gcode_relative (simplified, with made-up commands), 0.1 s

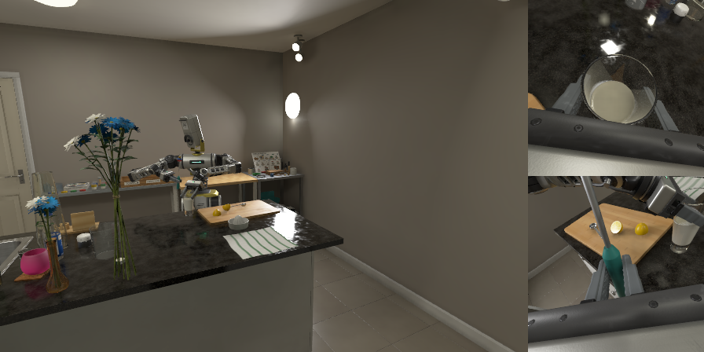R 431 -85 217, 29 88 -37, 95 -31 0, 19. L 667 10 162, 71 -40 -58, -48 -88 0, 73. Base. Camera 2428 346 608, -98 8 -18, 9 100 -1

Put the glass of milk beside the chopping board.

T1 G91 G1 X0.0 Y0.0 Z0.0 A0.0 B0.0 C0.0 S0.0
T2 G91 G1 X0.9 Y-0.3 Z-9.2 A0.0 B0.0 C0.0 S62.9
